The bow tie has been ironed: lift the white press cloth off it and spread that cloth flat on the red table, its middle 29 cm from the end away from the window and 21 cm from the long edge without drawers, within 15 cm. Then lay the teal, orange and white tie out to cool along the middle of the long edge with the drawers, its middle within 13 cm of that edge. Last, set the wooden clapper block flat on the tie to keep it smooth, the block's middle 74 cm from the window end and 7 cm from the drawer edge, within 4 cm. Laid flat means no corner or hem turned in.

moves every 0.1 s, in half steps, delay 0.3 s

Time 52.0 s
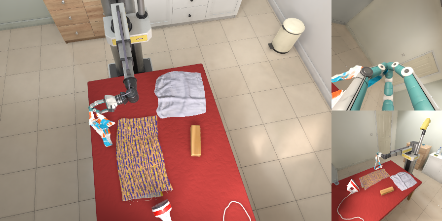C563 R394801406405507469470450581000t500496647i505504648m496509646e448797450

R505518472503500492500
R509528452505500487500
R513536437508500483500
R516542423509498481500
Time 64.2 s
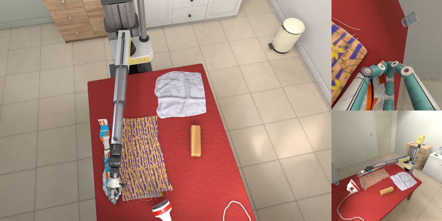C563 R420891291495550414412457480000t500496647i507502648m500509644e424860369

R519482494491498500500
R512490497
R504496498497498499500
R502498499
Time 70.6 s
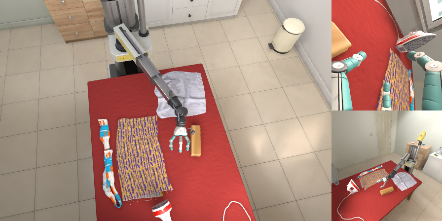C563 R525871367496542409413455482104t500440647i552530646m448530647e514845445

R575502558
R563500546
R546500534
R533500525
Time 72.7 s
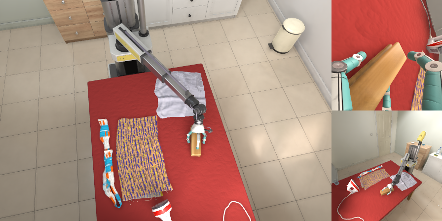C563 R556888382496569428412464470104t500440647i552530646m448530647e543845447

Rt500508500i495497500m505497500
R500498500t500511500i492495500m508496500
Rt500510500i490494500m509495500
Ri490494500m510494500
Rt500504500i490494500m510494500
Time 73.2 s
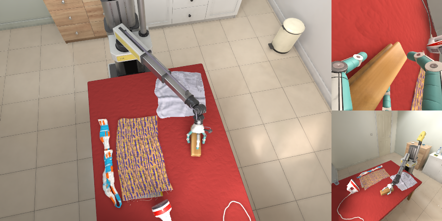C563 R556888382496570428412464470102t500442647i551530646m449530646e542845446

Rt500504500i490494500m510494500
Rt500507500i490494500m510494500
Rt500509500i496498500m499499500
Rt500511500i496498500m498500500
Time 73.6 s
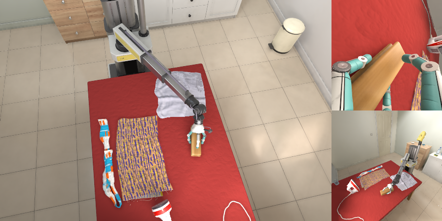C563 R556888382496570428412464470079t500453647i541523646m458524647e543845446

Rt500504499i495497499m507495498
Rt500512496i482490494m522486493
Rt500520492i472484486m534478485
Rt500524491i474485485m535478483
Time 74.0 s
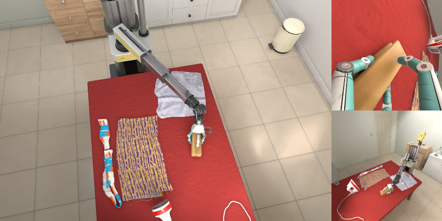C563 R556888382496570428412464470063t500461647i532518646m463522647e543845447

Rt500524492i484491491m532476484
Rt500522492i488493494m525481488
Rt500521493i490494497m524482489
Rt500520493i491495497m523482489
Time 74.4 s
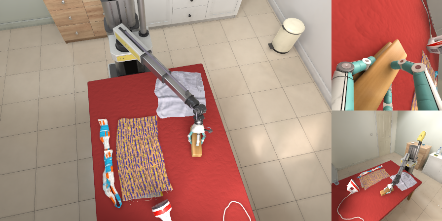C563 R556888382496569428412464470045t500463646i516509641m471521646e543845447

Rm522482490
Rt500519494i493495498m522483490
R500492500i494496498m521483491e502488495
R500476500e502472495
R500458500t500518494m520483491e501458497
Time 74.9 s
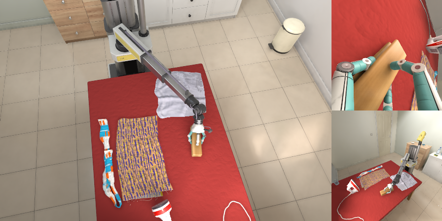C563 R556887382497569428412464470044t500463646i515509640m471521646e542845447

R500448500t500517495i494497498m518483492e500454500
R501444502t500516495i495497498m517484492e501452502
R501452502i496498499m516484493e500454500
R499468503m515484493e501468497
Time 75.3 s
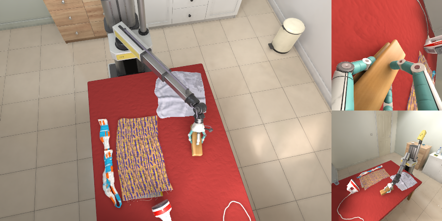C563 R556882382496569428412464470044t500463646i515508641m472522646e542840447

R498488501t500515496i497498499e498488496
Re499502498
R500502500
Rm514484494
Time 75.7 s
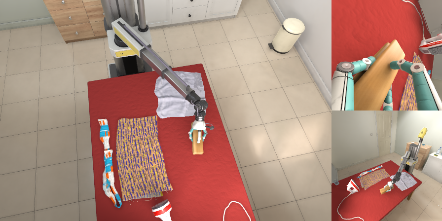C563 R556874382496570428412464470044t500463646i515508641m472521646e543831447

Ri498499499
R493500499
R480500496t500515496m514485494
R465502490502498499500
R448502486
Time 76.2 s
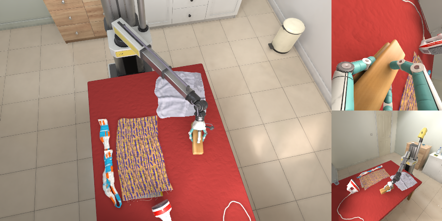C563 R556874382496570428412464470044t500462646i515508641m472521646e543831446

R429502479504498500500
R413502473504498500500
R403502469502496499500
R398504469502496499500m514484494
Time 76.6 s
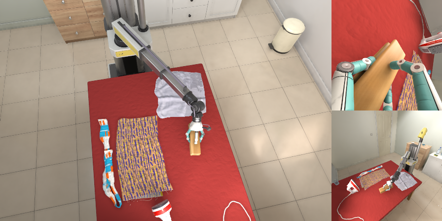C563 R550874380497570429412465469044t500462646i515508641m471521646e536831445

R398504469
R400502468502498499500
R398500469
R398500469500496500500
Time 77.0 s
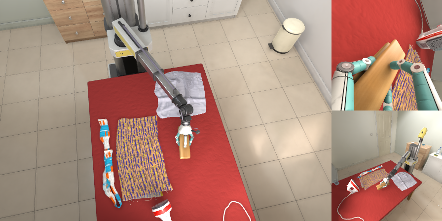C563 R531875374499571430412465466044t500462646i515508641m471521646e518831439

R400500468
R398500469500498500500
R398498469499498498500
R398498469i499498500m513483494
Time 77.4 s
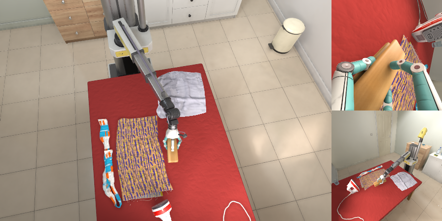C563 R510875368501572430413466464044t500462646i515508641m471521646e499831434

R398498469500498500500
R398498469498496501500
R396496470
R396496468497498499500
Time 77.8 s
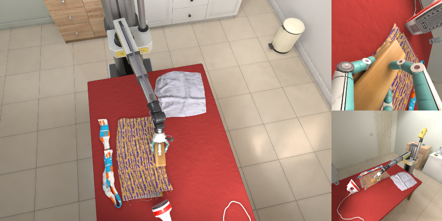C563 R490875361503571430413467463044t500462646i515508641m471521646e480831429

R397496467497498499500
R397494467497498499500
R398494469496498502500t500514496i501499500m512484494
R396494470496496502500
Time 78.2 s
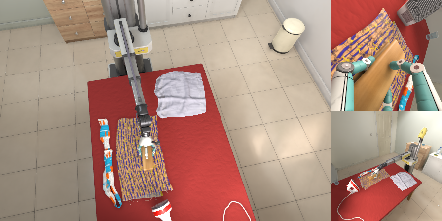C563 R469874355504570429414466462044t500462646i515507641m471521646e461831423

R396494468496496500500
R396492468496498500500
R396492468496498502500t500515495i498499499m513483494
R396492468496498502500
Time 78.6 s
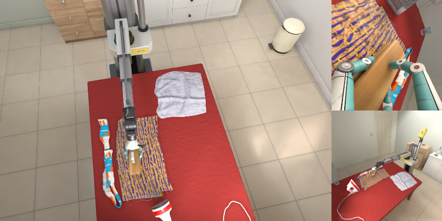C563 R450873349505569428415465461044t500462646i515507641m471520646e442831418

R398492469496498502500
R409492473496498500500t500517495i497498499m515483493
R424492477496498502500t500518495m516482493
R436494480496498502500i496497498m516482492
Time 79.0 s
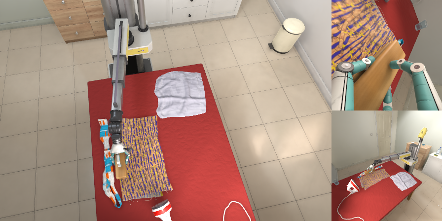C563 R426872341507566425416464460044t500462646i515507641m471520646e423831413

R450494485496498502500
R462496489t500517495i496498498m516482493
R475496494
hold
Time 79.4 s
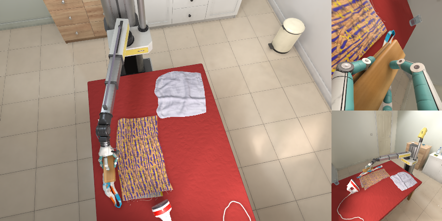C563 R411870337508564423417462460044t500462646i515507641m471520646e408831409

R498498501
hold
hold
R499504503i497498499m515482493e499506503
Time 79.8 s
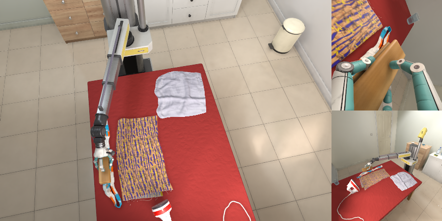C563 R404870334508563422417461460044t500462646i515507641m471520646e403831407

R499516503e499518503
R500532500e500532500
R500548500e501542497
R501558502e500548496
R501556502e499548498
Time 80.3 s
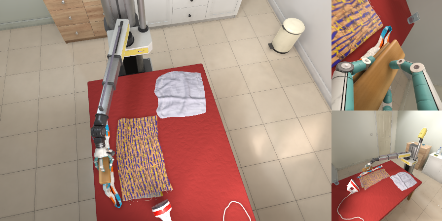C563 R404871334508563423417461460044t500462646i515507641m470520646e402832407

R501554502e499548498
R500546500t500516496i498499499m514483494e499546503
R499532503e498540505
Re499520503
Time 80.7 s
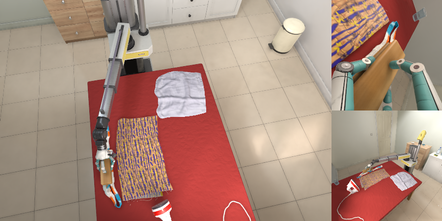C563 R404882334508564423417462459044t500462646i515507641m470520646e403841407

R501502502
Rt500515496i499499499m513483494
R500500500t500514496
Rm512483494
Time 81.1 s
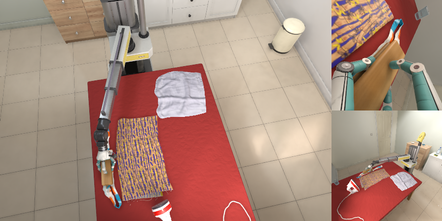C563 R404887335508563422417461460044t500462646i515507641m471520646e402849407

R500502500498500501500t500509498m509491497
R501500497t500502500i500500501m501498500
R500496496497500499500t500499500i501500500m499500500
R500494496497500499500i501501500m499500500
R500494496496500500500t500499500
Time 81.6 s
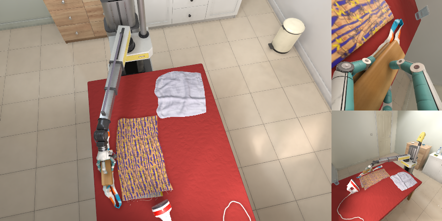C563 R404887334508563422417461460044t500462646i515507641m470520646e403849407

R501494497t500499500i502501501m500501500
R501494497496500500500t500496500i504502501m498502500
Rt500491500i513508503m494504500
R499496498t500486500i520513504m490505499
